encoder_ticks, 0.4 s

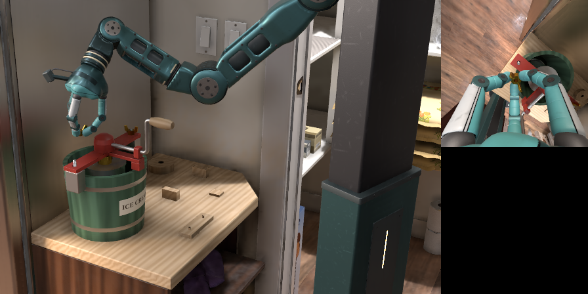R joints -41 39 83 43 -96 115, 436 423 322, 11 19 -98, 47 -88 -12, 13, tips 0 -13 152, 15 9 151, -13 7 152. Torso joints 820. Base. Camera -929 1229 941, 67 -63 -39, -67 -74 2
1580,2491,2992,2535,959,3352,13,0,-13,152,15,9,151,-13,7,152,820,0,0,2048

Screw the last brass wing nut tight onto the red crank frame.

1568,2605,2707,2484,1009,3347,0,0,-1,147,5,2,145,-2,-2,145,820,0,0,2048
